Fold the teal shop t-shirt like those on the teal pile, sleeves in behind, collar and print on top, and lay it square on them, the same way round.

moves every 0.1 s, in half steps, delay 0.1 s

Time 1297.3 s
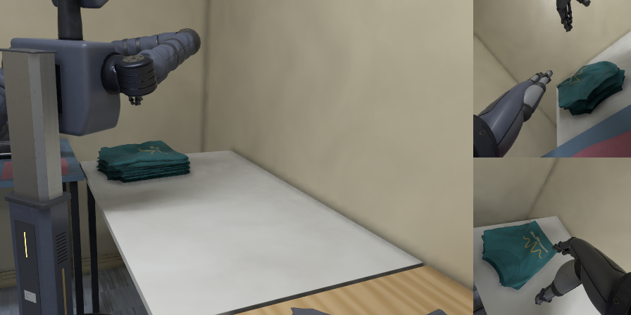C515 R391569680500600501556500583096t515488623i521604625m504607625r488607622l472604602e456507651 L323612712557579522426561471030t556396575i527356597m504347602r482355597l460376584e279601621

Lt506570542i495530523m500529518r503517514l504507508
Lt465587541i496530519m500533515r504531520l508513513
Lt445574523m500528509r503522514l509513512
Lt456543506m500517504r502516507l506508506
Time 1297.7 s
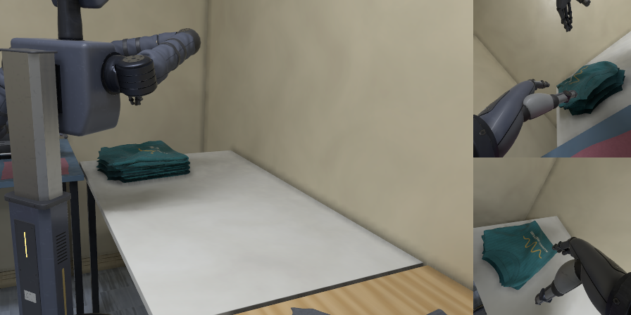C515 R391569680500600501556500583096t515488623i521604625m504607625r488607622l472604602e456507651 L323612712557579522426561471070t565466618i522386621m504377621r485375613l465385594e279601621

Lt479521497r501509503l503504503
Lt491509498l501503502
Lt493504499
Ll501501501
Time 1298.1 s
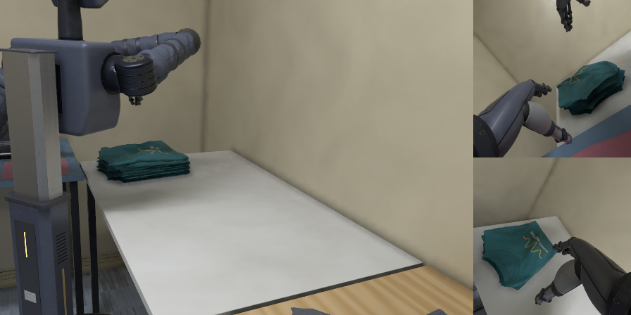C515 R391569680500600501556500583096t515488623i521604625m504607625r488607622l472604602e456507651 L323612712557579522426561471096t520511623i521394624m504393625r487392621l471394601e279601621

hold
hold
hold
hold
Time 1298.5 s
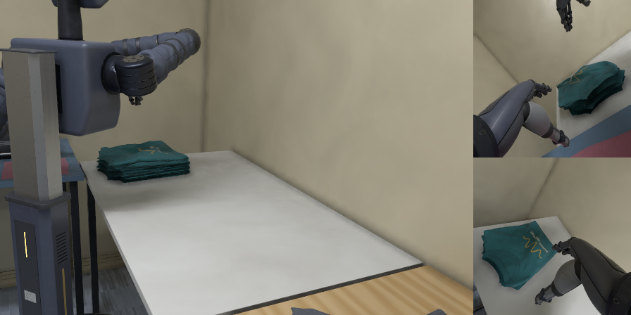C515 R391569680500600501556500583096t515488623i521604625m504607625r488607622l472604602e456507651 L323612712557579522426561471096t515512623i521394624m504394625r487393621l472395602e279601621

hold
hold
hold
hold
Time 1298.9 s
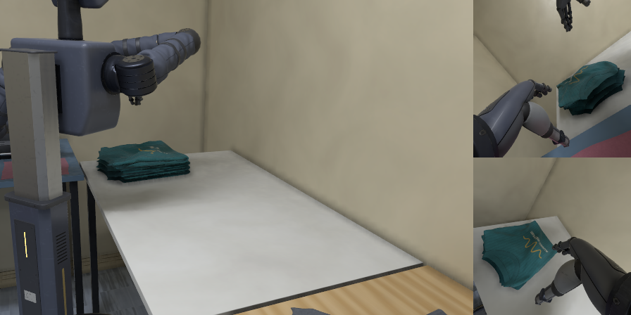C515 R391569680500600501556500583096t515488623i521604625m504607625r488607622l472604602e456507651 L323611712557579522426561471096t515512623i521394624m504394625r487393621l472395602e279601621

hold
hold
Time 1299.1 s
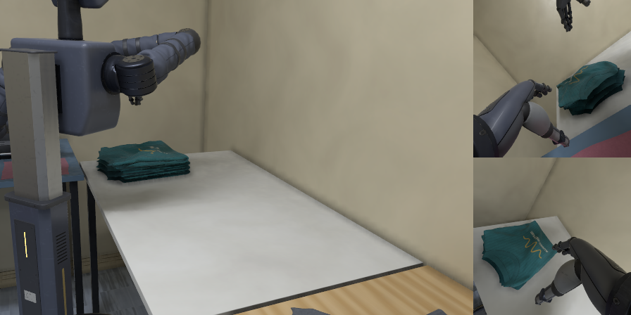C515 R391569680500600501556500583096t515488623i521604625m504607625r488607622l472604602e456507651 L323612712557579522426561471096t515512623i521394624m504394625r487393621l472395602e279601621

hold
hold
hold
hold
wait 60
done
